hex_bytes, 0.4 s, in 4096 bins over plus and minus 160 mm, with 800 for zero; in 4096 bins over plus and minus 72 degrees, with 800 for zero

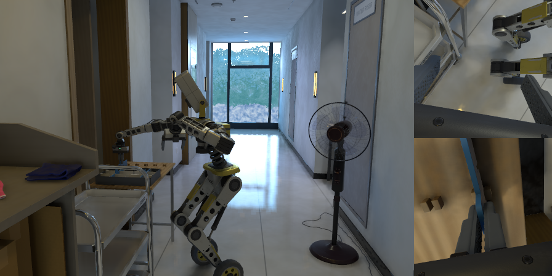R -650 574 2507, 0 100 0, -100 0 10, 6. L -189 339 1845, -17 84 52, 95 1 31, 99. Base. Camera 1312, 0 15 99, 100 0 0

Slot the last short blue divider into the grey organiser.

8017FF538800800800FFF80080080080080080019A800800800
